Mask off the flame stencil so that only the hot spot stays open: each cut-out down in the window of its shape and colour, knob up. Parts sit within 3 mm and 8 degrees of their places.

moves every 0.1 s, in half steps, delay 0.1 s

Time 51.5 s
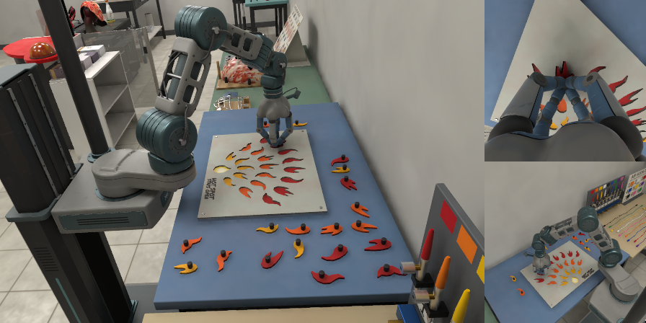C532 R516651518500600500479500402006t500488656i512500656m500513657r487500656e472547475

R496502501
R496502499
R495502497
R496502495
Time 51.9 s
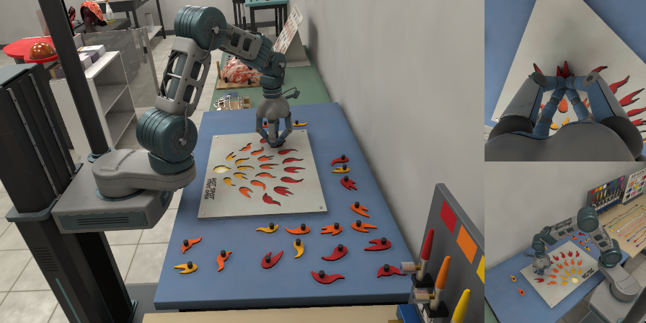C532 R515651519501600500479500402006t500488656i512500656m500513657r487500656e472547475

hold
R501500496
R501502498
R502502499
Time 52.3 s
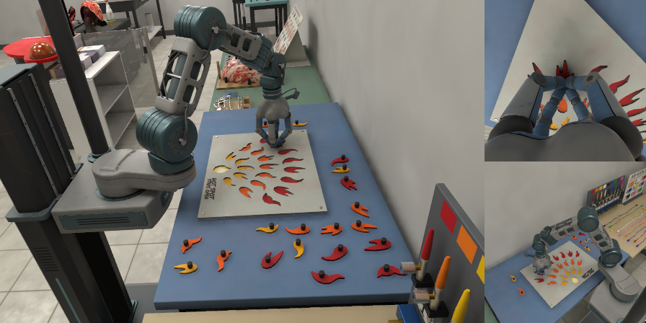C532 R515651518501600500479500402006t500488657i512500656m500513657r487500656e472547475

R500504500
hold
R500502500
hold
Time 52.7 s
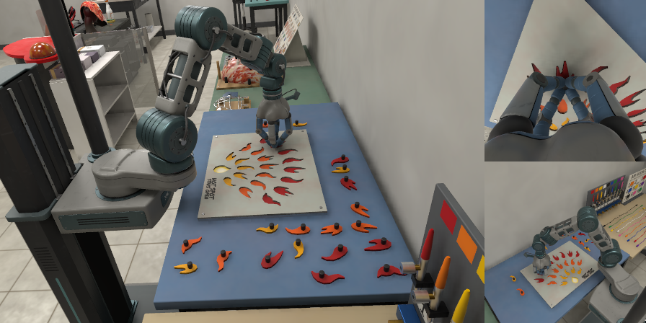C532 R515652518500600500479500402006t500488656i512500656m500513657r487500656e472547475

hold
Rt500507496i489500494m500488493r511500494
Rt500502499i496500498m500496498r504500498
Rt500499500i501500500m500501500r499500500
Rt500497500i503500500m500503500r497500500
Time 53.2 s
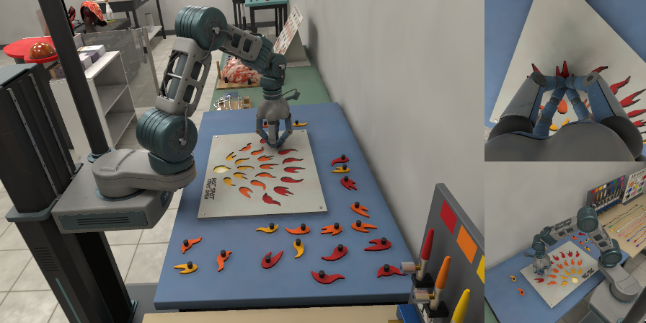C532 R515652518500600500479500402007t500487657i513500657m500514657r487500657e472547475

Rt500495500i505500500m500505500r495500500
Rt500492500i508500500m500508500r492500500
Rm500506500
Rr496500501
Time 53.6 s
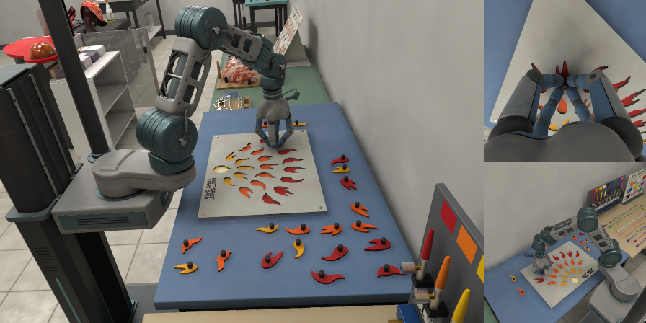C532 R515652518500600500479500402020t500481657i519500657m500519657r481500657e472547475

R500496500
R500482500t500500501m500501501
R501468502
R497468519
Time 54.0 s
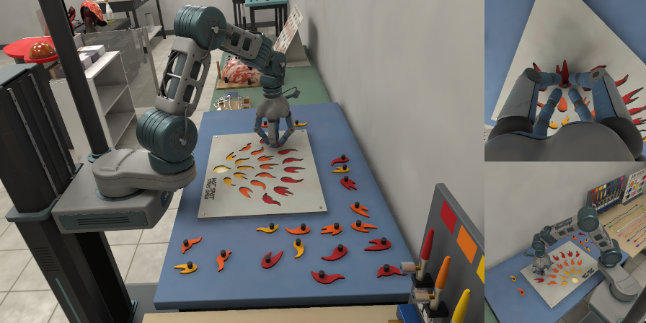C532 R515650518500600500479500402025t500478657i522500657m500522657r478500658e472547475

R495476543501502502500
R490488577500504500500
R486496601498506501500
R484500614
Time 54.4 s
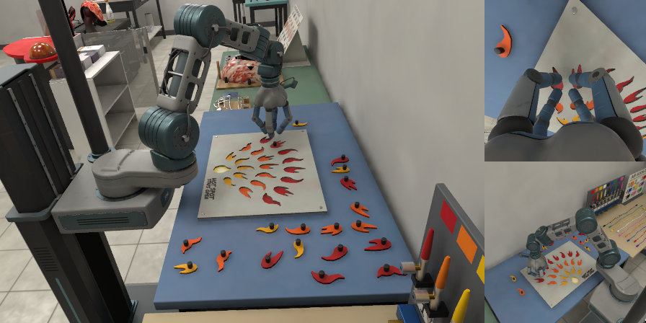C532 R513645530500600500477500403025t500478658i522500657m500523658r478500658e471547479

R486502614500504500500
R488506607502506499500
R487512597
R490518571501502498500e502530551
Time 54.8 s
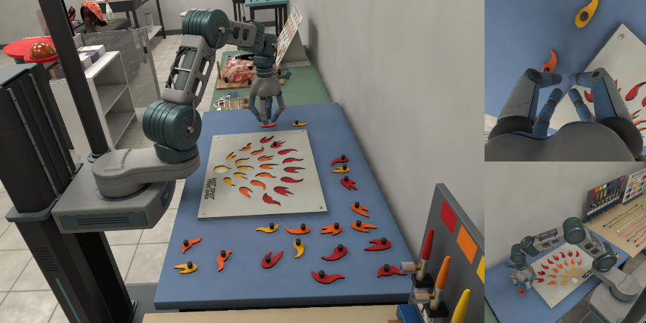C532 R511646554499600500473500404025t500478658i522500657m500522658r478500658e473553497

R495516541501502498500e502524531
R498508515
R499502504
R500502500500500500500
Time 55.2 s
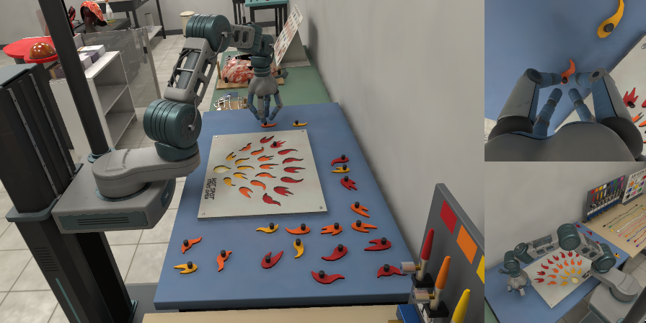C532 R509649562500600500473500404025t500478658i522500657m500522658r478500658e473558505

hold
hold
R500512500t500506500i496500501m500494500r505500500
R500524500
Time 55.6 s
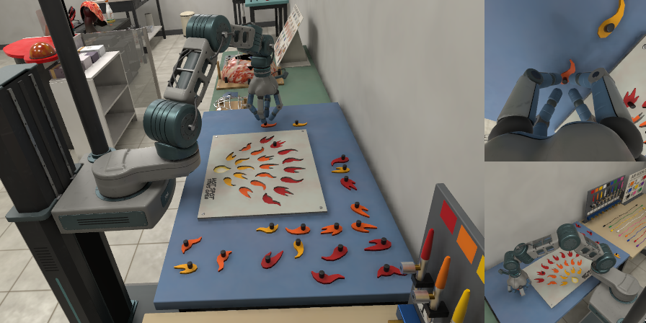C532 R509649562500600500473500404025t500478658i522500657m500522658r478500658e473558505

R500524500t500506500m500494500r505500500
R500514500t500506500i494500500m500494500r505500500
R500506500t500506500i494500500m500494500r505500500
Rt500506500i494500500m500494500r505500500
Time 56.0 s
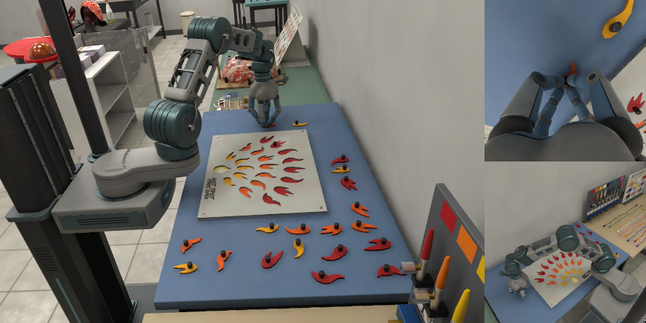C532 R509653562500600500473500404009t500487658i516500658m500515658r485500658e474559506

Rt500501499i494500499m500499499r506500499
Rt500503498i498500499m500496498r502500499
Rt500507496i492500496m500490495r508500496
Rt500512494i486500492m500483491r514500492
Rt500514493i482500490m500480489r518500490
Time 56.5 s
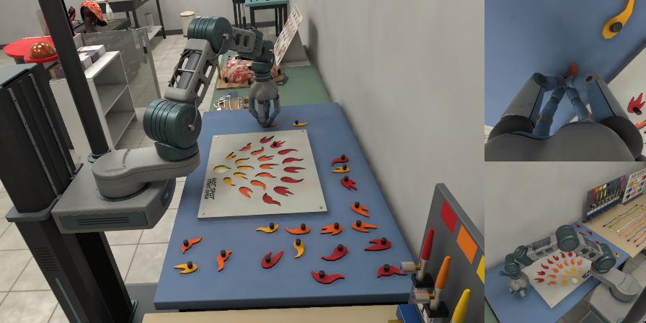C532 R509653562500600500473500404008t500488658i514500658m500514658r486500658e474559506

Ri483500490r517500490
hold
Rt500512494
R500498500
R500484500
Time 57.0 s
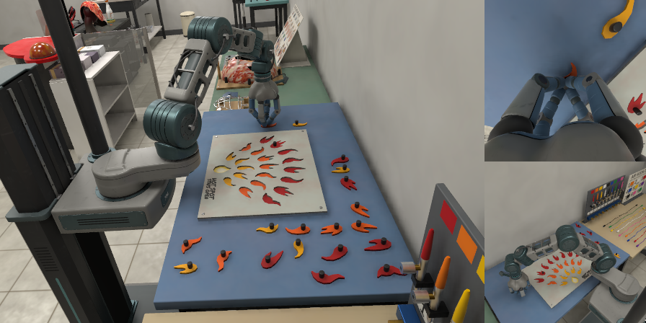C532 R509654562500600500473500404006t500489658i512500657m500514658r488500657e474559506

R499468496
R497460480500494500500
R493458458500484500500
R485472430500472500500
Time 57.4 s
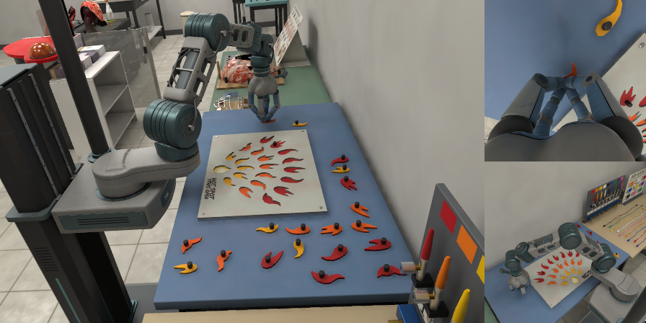C532 R509647559500600500476500403006t500489658i512500657m500514658r488500657e473556504

R478488406500464500500
R477498392501460502500
R477500392499458502500
R477500392499458502500
